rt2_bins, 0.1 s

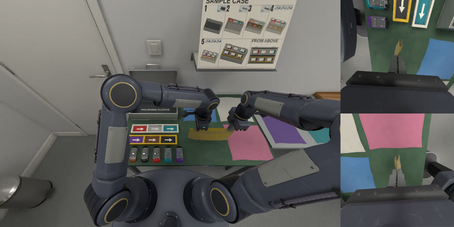R 363 -329 162, 0 0 -100, -100 0 0, 2. L 364 -149 162, 0 0 -100, 100 1 0, 2. Base. Head 0 52. Camera 47 -2 705, 61 0 -79, 0 -100 0

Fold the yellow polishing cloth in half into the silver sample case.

0 128 128 135 128 128 128 255 128 128 135 128 128 128 255 128 128 128 128 128
